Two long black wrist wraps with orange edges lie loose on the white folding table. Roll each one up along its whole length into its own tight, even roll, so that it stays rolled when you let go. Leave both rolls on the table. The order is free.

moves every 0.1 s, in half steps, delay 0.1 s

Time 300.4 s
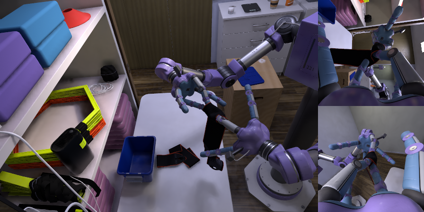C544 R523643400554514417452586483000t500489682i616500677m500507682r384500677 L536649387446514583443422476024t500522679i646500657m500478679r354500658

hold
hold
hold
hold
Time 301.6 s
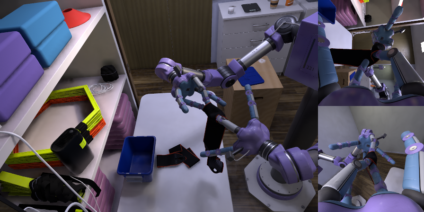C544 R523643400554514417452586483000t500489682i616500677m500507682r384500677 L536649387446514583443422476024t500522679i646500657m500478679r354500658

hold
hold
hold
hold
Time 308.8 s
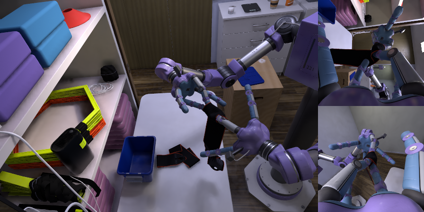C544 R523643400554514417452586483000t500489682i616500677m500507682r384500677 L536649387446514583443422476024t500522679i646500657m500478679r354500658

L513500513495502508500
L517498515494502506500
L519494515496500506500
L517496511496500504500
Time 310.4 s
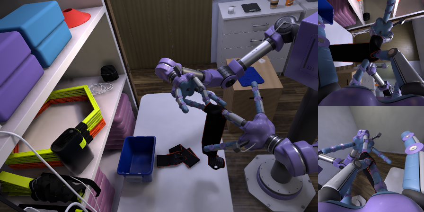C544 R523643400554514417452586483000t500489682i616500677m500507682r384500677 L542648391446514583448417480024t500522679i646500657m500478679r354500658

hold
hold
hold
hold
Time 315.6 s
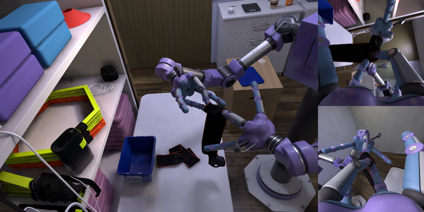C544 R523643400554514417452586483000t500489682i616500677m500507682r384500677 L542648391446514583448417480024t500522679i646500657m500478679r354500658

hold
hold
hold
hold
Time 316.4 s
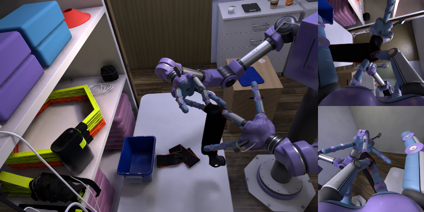C544 R523643400554514417452586483000t500489682i616500677m500507682r384500677 L542648391446514583448417480024t500522679i646500657m500478679r354500658

hold
hold
hold
hold
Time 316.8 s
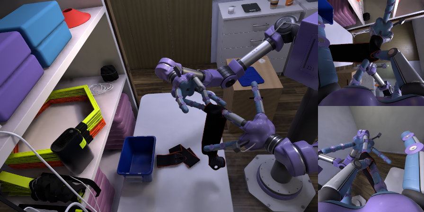C544 R523643400554514417452586483000t500489682i616500677m500507682r384500677 L542648391446514583448417480024t500522679i646500657m500478679r354500658

hold
hold
hold
hold
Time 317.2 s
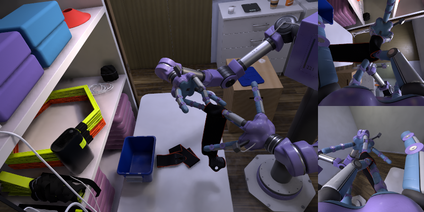C544 R523643400554514417452586483000t500489682i616500677m500507682r384500677 L542648391446514583448417480024t500522679i646500657m500478679r354500658

hold
hold
hold
hold
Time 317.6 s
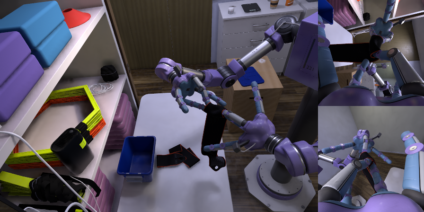C544 R523643400554514417452586483000t500489682i616500677m500507682r384500677 L542648391446514583448417480024t500522679i646500657m500478679r354500658

hold
hold
hold
hold
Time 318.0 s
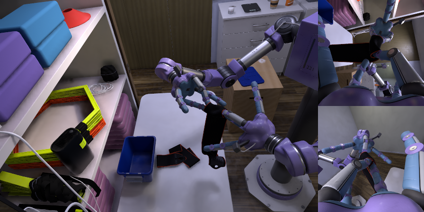C544 R523643400554514417452586483000t500489682i616500677m500507682r384500677 L542648391446514583448417480024t500522679i646500657m500478679r354500658

hold
hold
hold
hold
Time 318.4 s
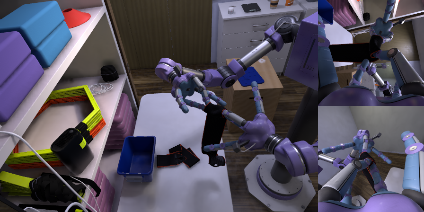C544 R523643400554514417452586483000t500489682i616500677m500507682r384500677 L542648391446514583448417480024t500522679i646500657m500478679r354500658

hold
hold
hold
hold
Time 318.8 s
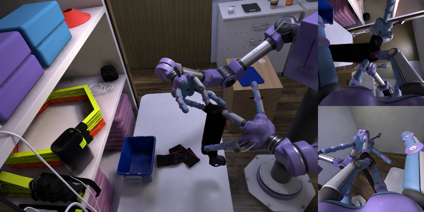C544 R523643400554514417452586483000t500489682i616500677m500507682r384500677 L542648391446514583448417480024t500522679i646500657m500478679r354500658

hold
hold
hold
hold
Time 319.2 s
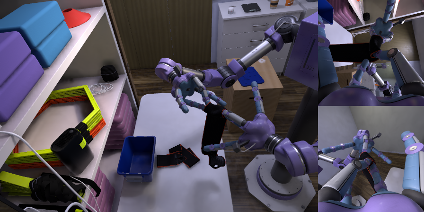C544 R523643400554514417452586483000t500489682i616500677m500507682r384500677 L542648391446514583448417480024t500522679i646500657m500478679r354500658

hold
hold
hold
hold
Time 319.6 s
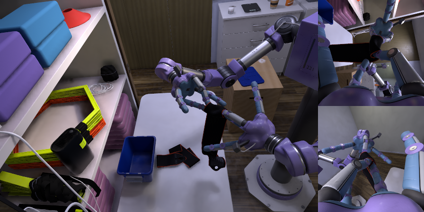C544 R523643400554514417452586483000t500489682i616500677m500507682r384500677 L542648391446514583448417480024t500522679i646500657m500478679r354500658

hold
hold
hold
hold
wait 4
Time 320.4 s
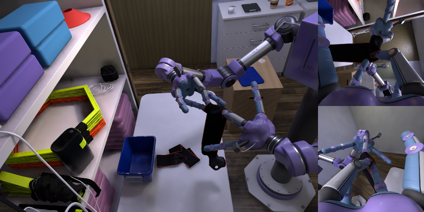C544 R523643400554514417452586483000t500489682i616500677m500507682r384500677 L542648391446514583448417480024t500522679i646500657m500478679r354500658

hold
hold
hold
hold
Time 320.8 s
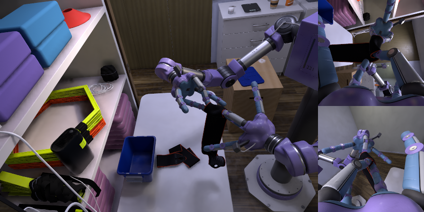C544 R523643400554514417452586483000t500489682i616500677m500507682r384500677 L542648391446514583448417480024t500522679i646500657m500478679r354500658

hold
hold
hold
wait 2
L500496496489508489500
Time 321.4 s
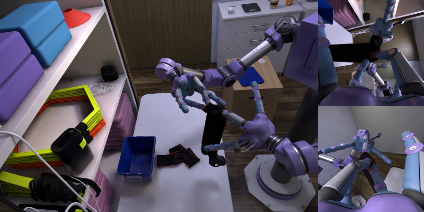C544 R523643400554514417452586483000t500489682i616500677m500507682r384500677 L542648391446514583448417480024t500522679i646500657m500478679r354500658

L500492494480518477500
L497488492479524464500
L497488492484526453500
L495488492502520444500
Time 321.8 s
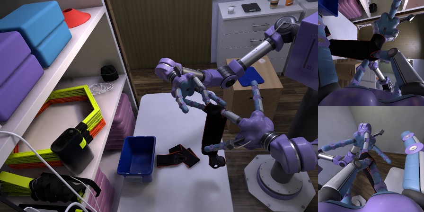C544 R523643400554514417452586483000t500489682i616500677m500507682r384500677 L542648390459530586435424495024t500522679i646500657m500478679r354500658

L494492494521508434500
L492494495538494427500
L492494495548482426500
L492496497551464432500
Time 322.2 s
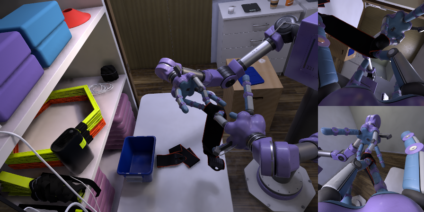C544 R523643400554514417452586483000t500489682i616500677m500507682r384500677 L541645389481531593407463494024t500522679i646500657m500478679r354500658

L492494501547452438500
L490494503538448445500
L488492503530452449500
L490492503521460460500
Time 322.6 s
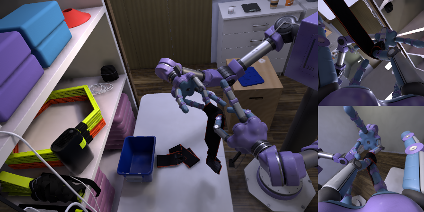C544 R523643400554514417452586483000t500489682i616500677m500507682r384500677 L539644389462513592409515461024t500522679i646500657m500478679r354500658

L494494500512472471500
R500500500 L496498500507484483500
hold
L500500500
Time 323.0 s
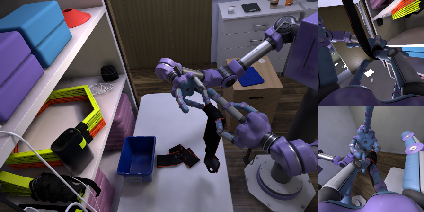C544 R523643400554514417452586483000t500489682i616500677m500507682r384500677 L537642389446514583427540445024t500522679i646500657m500478679r354500658

hold
hold
hold
hold
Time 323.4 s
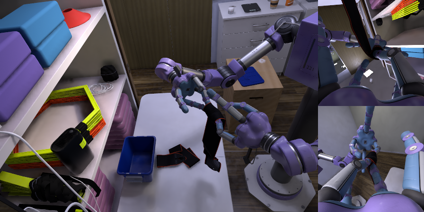C544 R523643400554514417452586483000t500489682i616500677m500507682r384500677 L537642389446514583427540445024t500522679i646500657m500478679r354500658

hold
hold
hold
hold
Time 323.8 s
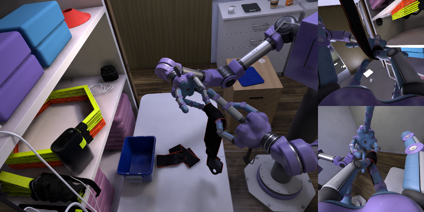C544 R523643400554514417452586483000t500489682i616500677m500507682r384500677 L537642389446514583427540445024t500522679i646500657m500478679r354500658

hold
hold
hold
hold
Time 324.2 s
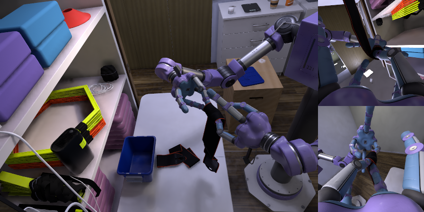C544 R523643400554514417452586483000t500489682i616500677m500507682r384500677 L537642389446514583427540445024t500522679i646500657m500478679r354500658

hold
hold
hold
hold
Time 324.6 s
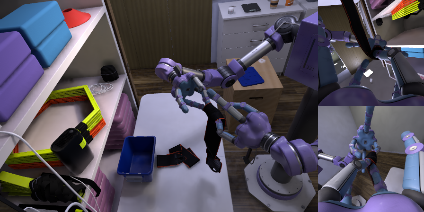C544 R523643400554514417452586483000t500489682i616500677m500507682r384500677 L537642389446514583427540445024t500522679i646500657m500478679r354500658

hold
hold
hold
hold
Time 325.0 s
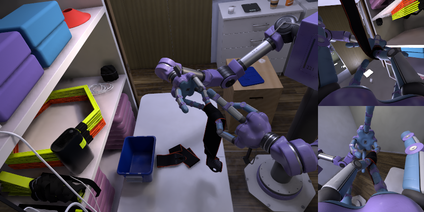C544 R523643400554514417452586483000t500489682i616500677m500507682r384500677 L537642389446514583427540445024t500522679i646500657m500478679r354500658

hold
hold
hold
hold
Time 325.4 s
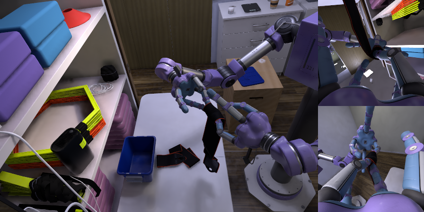C544 R523643400554514417452586483000t500489682i616500677m500507682r384500677 L537642389446514583427540445024t500522679i646500657m500478679r354500658

hold
hold
hold
hold
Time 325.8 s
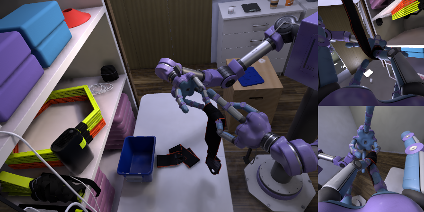C544 R523643400554514417452586483000t500489682i616500677m500507682r384500677 L537642389446514583427540445024t500522679i646500657m500478679r354500658

hold
hold
hold
hold
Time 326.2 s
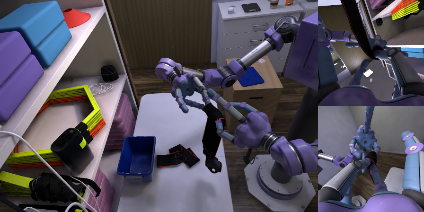C544 R523643400554514417452586483000t500489682i616500677m500507682r384500677 L537642389446514583427540445024t500522679i646500657m500478679r354500658

hold
hold
hold
hold
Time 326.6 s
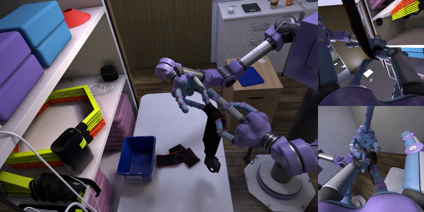C544 R523643400554514417452586483000t500489682i616500677m500507682r384500677 L537642389446514583427540445024t500522679i646500657m500478679r354500658

hold
hold
hold
hold
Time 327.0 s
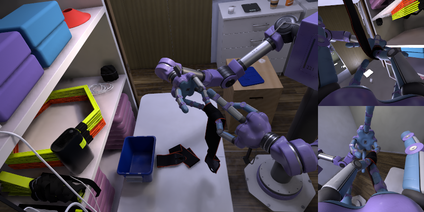C544 R523643400554514417452586483000t500489682i616500677m500507682r384500677 L537642389446514583427540445024t500522679i646500657m500478679r354500658

hold
hold
hold
hold
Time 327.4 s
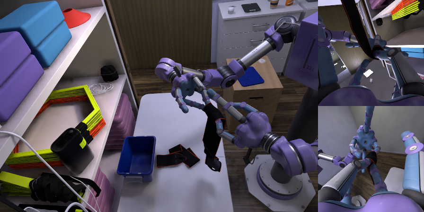C544 R523643400554514417452586483000t500489682i616500677m500507682r384500677 L537642389446514583427540445024t500522679i646500657m500478679r354500658

hold
hold
hold
hold
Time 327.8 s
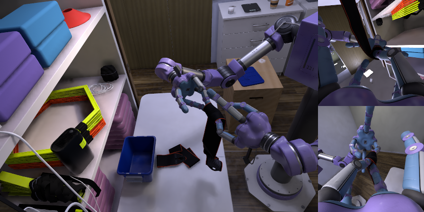C544 R523643400554514417452586483000t500489682i616500677m500507682r384500677 L537642389446514583427540445024t500522679i646500657m500478679r354500658

hold
hold
hold
hold
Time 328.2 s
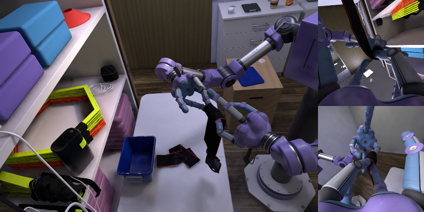C544 R523643400554514417452586483000t500489682i616500677m500507682r384500677 L537642389446514583427540445024t500522679i646500657m500478679r354500658

hold
hold
hold
hold
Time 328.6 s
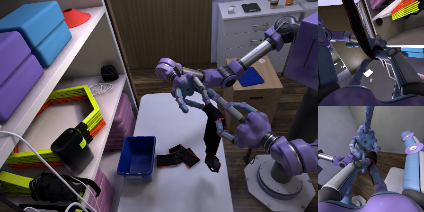C544 R523643400554514417452586483000t500489682i616500677m500507682r384500677 L537642389446514583427540445024t500522679i646500657m500478679r354500658

hold
hold
hold
hold
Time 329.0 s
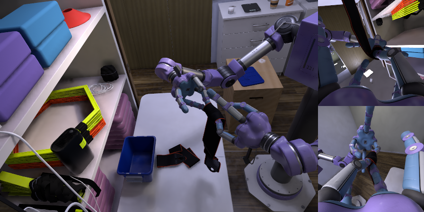C544 R523643400554514417452586483000t500489682i616500677m500507682r384500677 L537642389446514583427540445024t500522679i646500657m500478679r354500658

hold
hold
hold
hold
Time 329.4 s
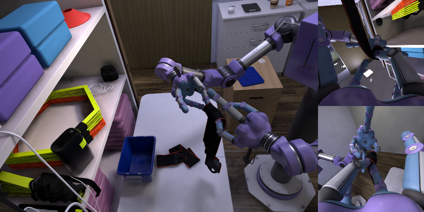C544 R523643400554514417452586483000t500489682i616500677m500507682r384500677 L537642389446514583427540445024t500522679i646500657m500478679r354500658

hold
hold
hold
L500502500500504502500
L500508494499522512500
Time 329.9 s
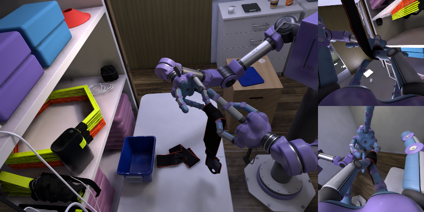C544 R523643400554514417452586483000t500489682i616500677m500507682r384500677 L537642389446514583427540445024t500522679i646500657m500478679r354500658

L499514488498540524500
L499512486494544531500
L499508488488538531500
L499506490484534531500
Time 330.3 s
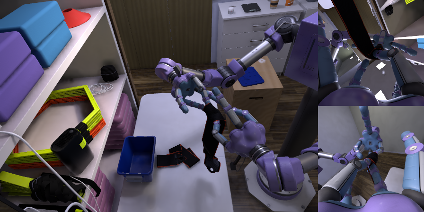C544 R523643400554514417452586483000t500489682i616500677m500507682r384500677 L537645387467509594409524466024t500522679i646500657m500478679r354500658

L499508492482534531500
L497510492473534540500
L498510494455530560500
L496506494444524577500t500499500m500503499
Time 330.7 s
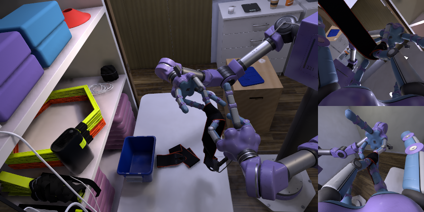C544 R523643400554514417452586483000t500489682i616500677m500507682r384500677 L538647385488519598401492489024t500522679i646500657m500478679r354500658

L492504495440518583500t500496498i497500503m500507497r503500503
L490504497448510578500t500499500i499500500m500502499r501500500
L494504498461504571500t500497499i498500502m500505498r502500502
L498508500483494560500t500495498i495500504m500507497r505500504
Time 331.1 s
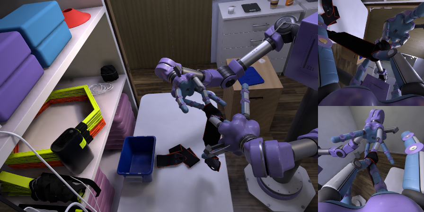C544 R523643400554514417452586483000t500489682i616500677m500507682r384500677 L536648384481545587418443511017t500519678i645500659m500482677r355500659

L498510504510484545500i493500506m500508496r507500506
L499512510529476534500t500496498i491500507r509500507
L497510514538476525500i492500506r508500506
L497508514539476517500i493500505r507500505
